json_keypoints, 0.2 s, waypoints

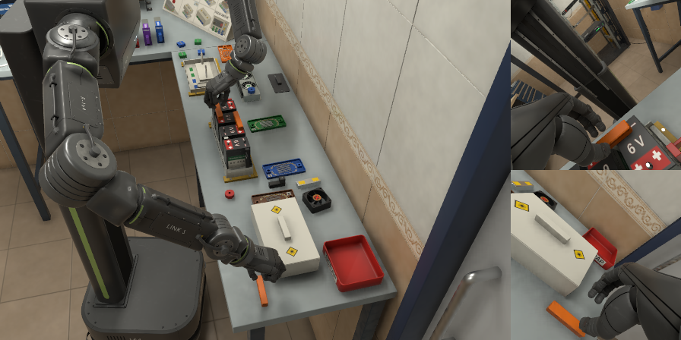R 463 -444 976, 0 0 -100, 98 21 0, 27, tips 12 20 105, 20 59 106, 6 59 105, -8 34 55, -18 33 50. L 321 114 1036, 0 0 -100, 96 27 0, 14, tips 13 -25 104, 20 -52 105, 5 -53 105, -8 -34 55, -18 -33 50. Base. Camera 452 -1049 1886, -1 72 -69, 100 2 1
{"right": {"points": [463.0, -443.6, 1095.6, 440.4, -448.4, 975.6, 486.0, -438.7, 975.7], "thumb": [12.3, 19.6, 104.8], "index": [19.6, 58.8, 105.7], "middle": [5.6, 58.7, 105.1], "ring": [-8.0, 34.1, 55.4], "little": [-18.1, 32.8, 50.3]}, "left": {"points": [320.7, 113.6, 1155.7, 337.2, 118.4, 1035.7, 304.1, 109.3, 1035.7], "thumb": [12.7, -25.2, 104.4], "index": [20.1, -51.7, 105.1], "middle": [5.4, -52.6, 105.1], "ring": [-8.1, -33.5, 55.4], "little": [-18.0, -32.5, 49.9]}, "base": [0.0, 0.0, 0.000]}

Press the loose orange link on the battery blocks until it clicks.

{"right": {"points": [462.9, -443.7, 1095.6, 440.6, -448.4, 975.6, 485.8, -438.8, 975.7], "thumb": [12.5, 19.6, 104.9], "middle": [5.5, 58.6, 105.0], "ring": [-7.9, 33.7, 55.1], "little": [-17.9, 32.8, 49.7]}, "left": {"points": [320.8, 113.5, 1153.3, 334.0, 117.5, 1033.3, 307.5, 110.1, 1033.3], "thumb": [12.7, -29.2, 104.4], "index": [20.1, -47.7, 105.1], "middle": [5.4, -47.6, 105.1], "ring": [-8.1, -33.5, 55.5], "little": [-17.8, -32.6, 49.9]}, "base": [0.1, 0.1, 0.000]}
